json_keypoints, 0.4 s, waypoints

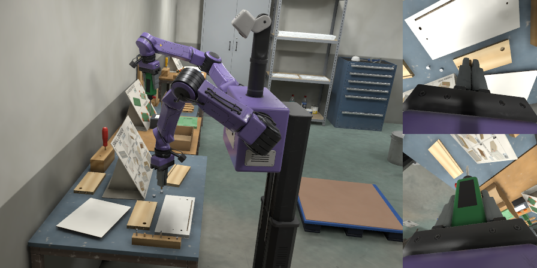R 450 -441 463, -14 -19 -97, 77 -64 1, 46. L 386 -26 152, -1 -1 -100, 64 77 -1, 6. Base. Camera 398 1413 878, -10 -94 -33, -99 8 7
{"right": {"points": [467.0, -418.0, 580.0, 424.8, -419.4, 462.9, 475.5, -461.8, 463.8]}, "left": {"points": [386.7, -24.9, 272.3, 394.4, -16.0, 152.2, 377.6, -36.1, 152.5]}, "base": [0.0, 0.0, 0.000]}

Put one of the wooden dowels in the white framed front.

{"right": {"points": [466.4, -418.7, 580.8, 428.1, -423.3, 463.8, 471.1, -459.2, 464.5]}, "left": {"points": [279.5, -119.8, 214.3, 287.9, -113.4, 94.4, 272.3, -125.9, 94.3]}}
